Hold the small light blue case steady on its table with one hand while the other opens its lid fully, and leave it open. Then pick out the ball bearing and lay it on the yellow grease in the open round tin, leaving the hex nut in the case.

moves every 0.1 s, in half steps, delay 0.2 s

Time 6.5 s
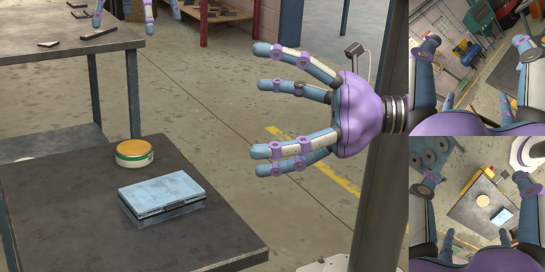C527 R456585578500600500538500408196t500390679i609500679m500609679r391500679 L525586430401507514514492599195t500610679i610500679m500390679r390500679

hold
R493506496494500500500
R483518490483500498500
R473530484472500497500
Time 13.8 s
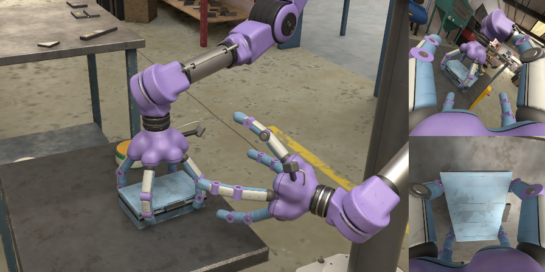C527 R477666489503600496477496403153t500411680i584502679m502583679r414497679 L515635469414494551513402512195t500610679i610500679m500390679r390500679

R506504499500496500500
R512504497500492500500
R516504496500488500500
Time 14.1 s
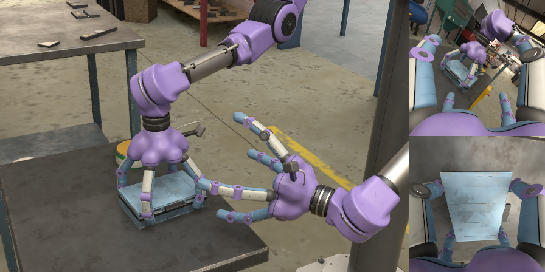C527 R477666489503600496477497403153t500411679i584502679m502583679r413497679 L515635469414494551513402512195t500610679i610500679m500390679r390500679

R519504495500484500500i457494495r543506496 L497504503498502500500
R523504494500480500500 L490508509495504503500
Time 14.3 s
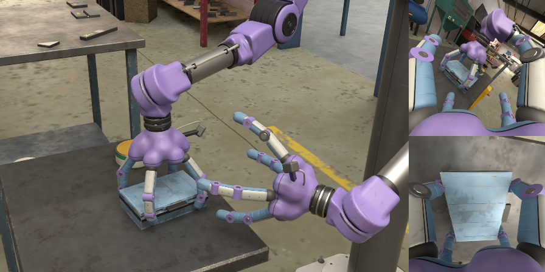C527 R478666488503600496482496402153t500411679i584502679m502583679r413497679 L515635469414494551513402512195t500610679i610500679m500390679r390500679

R525504492500478500500 L484512517491506504500
R523504492500478500500i457493495r543507496 L481518521487506505500
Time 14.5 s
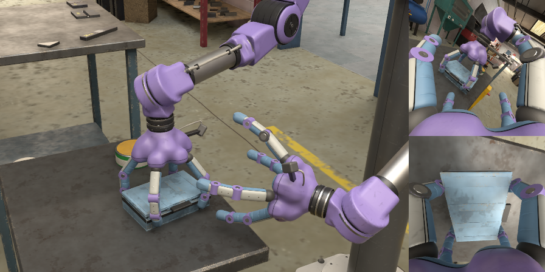C527 R479666488503600496486497401153t500411679i584502679m502583679r413498679 L515635470415495552514402513195t500610679i610500679m500390679r390500679

R519504495500482500500 L481518521487504505500
R517504496500484500500 L484516518488504503500
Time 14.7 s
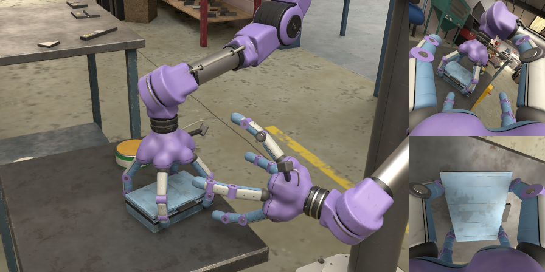C527 R482666487504600496496496400153t500411679i584502679m502583679r413498679 L512637472416495554517403517195t500610679i610500679m500390679r390500679

R514504497500488500500i457492495m496458495r543508496 L491512513490504501500
R512504497500492500500 L494508508494502501500
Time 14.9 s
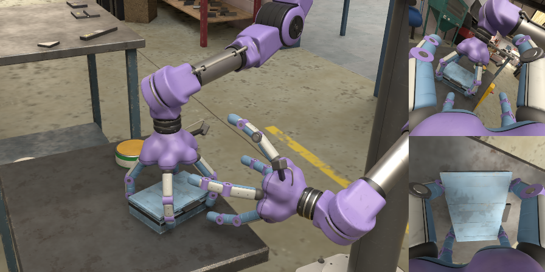C527 R483666486504600497500497400153t500411679i584502679m502583679r413498679 L511638474417495555519404520195t500610679i610500679m500390679r390500679

L498506507
Rt501527500i457491495 L499502502
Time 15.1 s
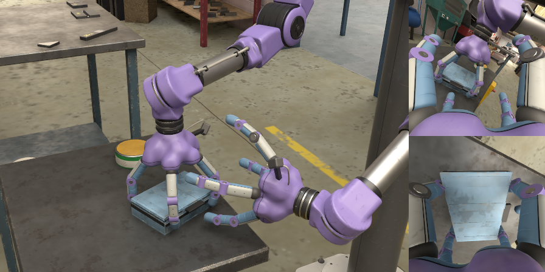C527 R485666486504600497505497400153t500411679i584501679m502583679r413498679 L510640475418497557520405524195t500610679i610500679m500390679r390500679

hold
hold
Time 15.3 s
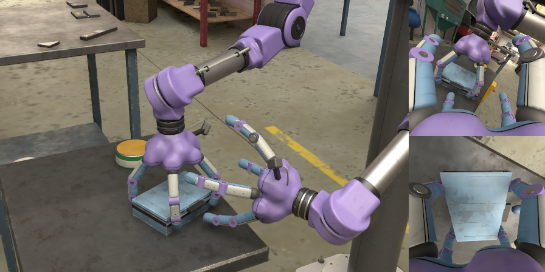C527 R485666486504600497505497400153t500411679i584501679m502583679r414498679 L510640476418497557520405524195t500610679i610500679m500390679r390500679

hold
Rt501527500i456490495m495458495r543509496 L495504505498502499500
L488506511
L482504517
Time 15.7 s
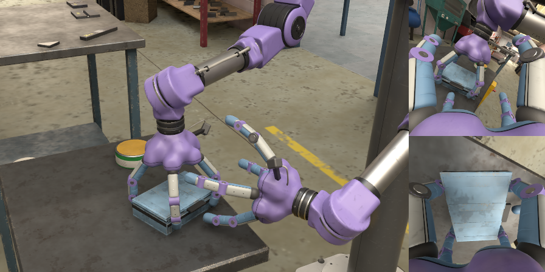C527 R485666486504600497505497400153t500411679i584501679m502583679r414498679 L510640476418497557520405524195t500610679i610500679m500390679r390500679

L478502520500498500500
Rt501527500i456489495r543510496 L479496516
